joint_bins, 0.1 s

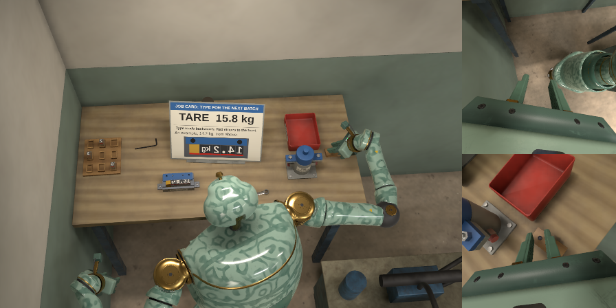R joints 116 125 -97 107 -94 82 -71, 327 -579 49, 52 25 -82, 43 -90 0, 22. L joints 119 135 -97 139 -106 100 -74, 258 419 44, 26 -34 -90, -75 -66 3, 41. Torso joints 208. Base. Camera -379 330 1841, 42 -26 -87, -48 -88 2

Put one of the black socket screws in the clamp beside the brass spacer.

128 128 125 128 128 125 128 51 128 128 128 128 128 128 128 94 128 128 128 128
